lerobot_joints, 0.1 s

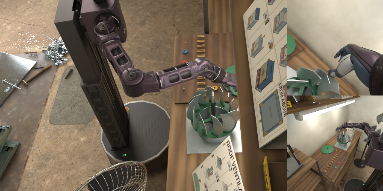R joints 88 73 -89 88 60 -45 32, 581 -428 245, 22 -12 -97, 97 -9 23, 28, tips 12 11 104, 13 68 105, 5 37 62, -8 34 55, -18 33 50. Torso joints 758. Base. Camera 380 -1284 1356, -13 62 -77, 98 -2 -18
{"j1.pos": 87.8, "j2.pos": 73.0, "j3.pos": -89.3, "j4.pos": 88.5, "j5.pos": 59.7, "j6.pos": -45.3, "j7.pos": 32.1, "grip.pos": 35, "thumb_x.pos": 12.2, "thumb_y.pos": 11.3, "thumb_z.pos": 104.4, "index_x.pos": 12.7, "index_y.pos": 67.8, "index_z.pos": 105.3, "middle_x.pos": 5.3, "middle_y.pos": 36.8, "middle_z.pos": 62.2, "ring_x.pos": -8.1, "ring_y.pos": 33.7, "ring_z.pos": 55.0, "little_x.pos": -17.9, "little_y.pos": 33.0, "little_z.pos": 49.8, "t1.pos": 758.3, "forward.pos": 0.0, "left.pos": 0.0, "turn_left.pos": 0.0}

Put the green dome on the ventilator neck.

{"j1.pos": 87.9, "j2.pos": 67.7, "j3.pos": -92.1, "j4.pos": 84.9, "j5.pos": 65.1, "j6.pos": -42.8, "j7.pos": 37.6, "grip.pos": 35, "thumb_x.pos": 12.3, "thumb_y.pos": 11.2, "thumb_z.pos": 104.4, "index_x.pos": 12.3, "index_y.pos": 67.7, "index_z.pos": 105.3, "middle_x.pos": 5.3, "middle_y.pos": 36.7, "middle_z.pos": 62.2, "ring_x.pos": -8.1, "ring_y.pos": 33.7, "ring_z.pos": 55.1, "little_x.pos": -17.4, "little_y.pos": 32.4, "little_z.pos": 49.2, "t1.pos": 756.6, "forward.pos": 0.0, "left.pos": 0.0, "turn_left.pos": 0.0}
